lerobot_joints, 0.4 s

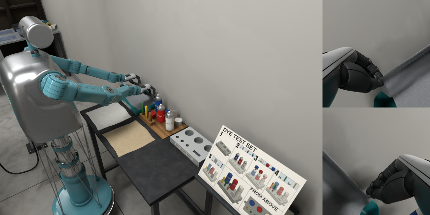R joints 56 -5 -73 33 -23 -37 92, 680 -29 88, 49 -1 -87, 87 -2 49, 0, tips 9 46 123, 21 43 123, 4 59 124. L joints 56 20 -79 52 -16 -31 92, 686 173 86, 48 -1 -87, -87 2 -48, 0, tips 16 -51 123, 21 -65 125, 4 -64 124. Torso joints 439. Base. Camera -135 -1324 1038, 47 67 -57, 80 -59 -4
{"right_j1.pos": 56.1, "right_j2.pos": -5.5, "right_j3.pos": -73.0, "right_j4.pos": 32.6, "right_j5.pos": -23.3, "right_j6.pos": -37.3, "right_j7.pos": 92.3, "right_grip.pos": 0, "right_thumb_x.pos": 8.7, "right_thumb_y.pos": 46.2, "right_thumb_z.pos": 122.8, "right_index_x.pos": 21.1, "right_index_y.pos": 43.5, "right_index_z.pos": 123.2, "right_middle_x.pos": 3.7, "right_middle_y.pos": 58.6, "right_middle_z.pos": 124.2, "left_j1.pos": 56.4, "left_j2.pos": 19.6, "left_j3.pos": -78.6, "left_j4.pos": 52.4, "left_j5.pos": -15.7, "left_j6.pos": -30.7, "left_j7.pos": 92.0, "left_grip.pos": 0, "left_thumb_x.pos": 16.4, "left_thumb_y.pos": -50.6, "left_thumb_z.pos": 122.7, "left_index_x.pos": 21.4, "left_index_y.pos": -64.7, "left_index_z.pos": 125.1, "left_middle_x.pos": 3.9, "left_middle_y.pos": -64.1, "left_middle_z.pos": 124.5, "t1.pos": 438.6, "forward.pos": 0.0, "left.pos": 0.0, "turn_left.pos": 0.0}

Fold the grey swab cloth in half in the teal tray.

{"right_j1.pos": 55.7, "right_j2.pos": -0.4, "right_j3.pos": -76.1, "right_j4.pos": 43.6, "right_j5.pos": -14.4, "right_j6.pos": -43.4, "right_j7.pos": 87.3, "right_grip.pos": 0, "right_thumb_x.pos": 19.0, "right_thumb_y.pos": 74.5, "right_thumb_z.pos": 107.2, "right_index_x.pos": 17.7, "right_index_y.pos": 26.1, "right_index_z.pos": 113.6, "right_middle_x.pos": 4.4, "right_middle_y.pos": 51.1, "right_middle_z.pos": 120.4, "left_j1.pos": 56.8, "left_j2.pos": 22.9, "left_j3.pos": -80.2, "left_j4.pos": 59.2, "left_j5.pos": -7.7, "left_j6.pos": -34.5, "left_j7.pos": 87.0, "left_grip.pos": 0, "left_thumb_x.pos": 16.3, "left_thumb_y.pos": -54.7, "left_thumb_z.pos": 121.4, "left_index_x.pos": 20.9, "left_index_y.pos": -60.3, "left_index_z.pos": 124.4, "left_middle_x.pos": 3.9, "left_middle_y.pos": -64.6, "left_middle_z.pos": 124.6, "t1.pos": 438.7, "forward.pos": 0.0, "left.pos": -0.3, "turn_left.pos": 0.0}
